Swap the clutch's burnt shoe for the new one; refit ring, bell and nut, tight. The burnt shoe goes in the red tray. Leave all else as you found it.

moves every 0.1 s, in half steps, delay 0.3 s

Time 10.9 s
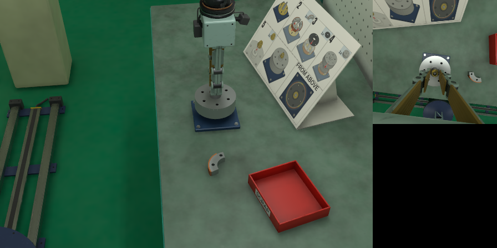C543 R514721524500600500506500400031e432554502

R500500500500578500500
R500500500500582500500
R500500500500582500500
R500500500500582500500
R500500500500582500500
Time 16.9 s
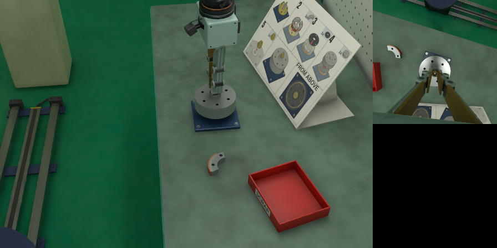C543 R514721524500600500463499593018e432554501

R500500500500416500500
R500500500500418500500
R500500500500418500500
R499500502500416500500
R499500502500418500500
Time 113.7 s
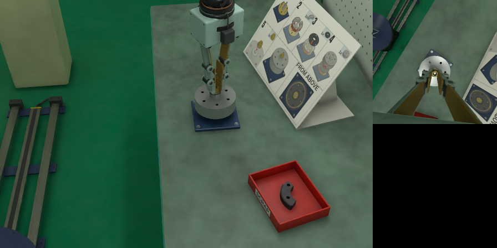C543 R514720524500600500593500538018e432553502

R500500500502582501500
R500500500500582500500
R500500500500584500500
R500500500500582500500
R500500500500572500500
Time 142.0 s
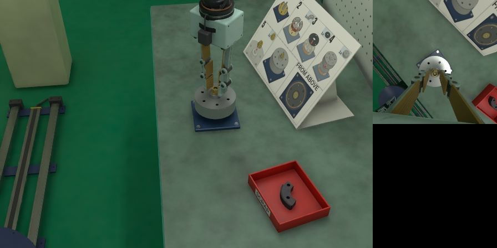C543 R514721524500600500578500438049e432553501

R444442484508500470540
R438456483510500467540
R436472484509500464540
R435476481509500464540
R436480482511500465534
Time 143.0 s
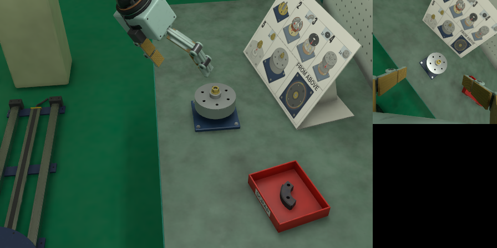C543 R489700517549586514570470435176e400519493

hold
R500502500
hold
hold
hold
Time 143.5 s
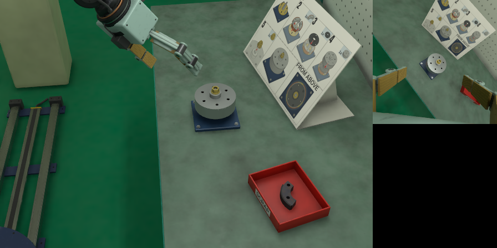C543 R486700516555582515568467435176e400519493

hold
hold
hold
hold
hold
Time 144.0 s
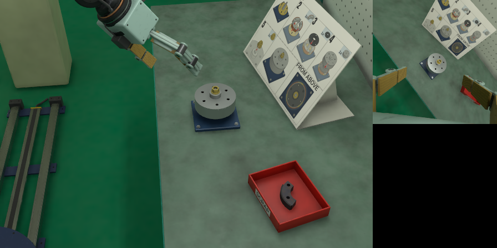C543 R486700516554583515568467435176e400519493

hold
hold
hold
hold
hold
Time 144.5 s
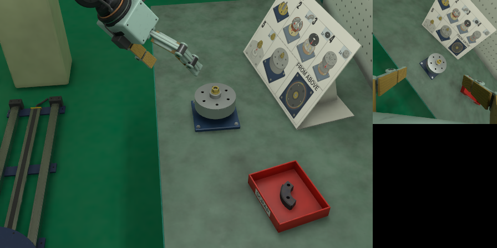C543 R486700516554583515568467435176e400519493

done
